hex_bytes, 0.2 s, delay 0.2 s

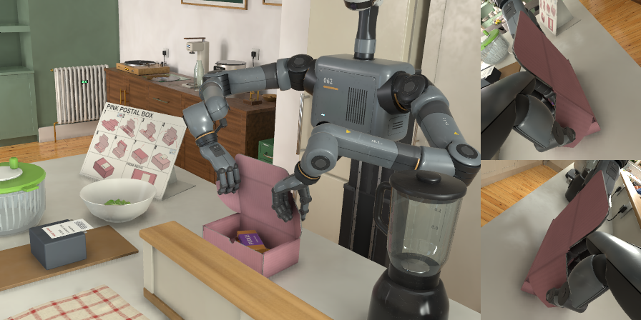R -17 565 1487, 9 98 15, 61 7 -79, 21, tips 18 22 124, 25 65 125, 6 53 125, -13 52 121. L 160 564 1312, 15 98 9, 79 -6 -60, 19, tips 18 -23 124, 25 -65 125, 6 -53 124, -13 -52 121. Base. Camera 1644, 1 31 95, 100 -4 0

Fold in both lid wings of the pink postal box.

7E685E80F7E68307D6FFF80082F7F98087E68018007DD8017FE7EE7FE7E37A180980281582BFFF80B7F17FD800800800800800800800800800800800800
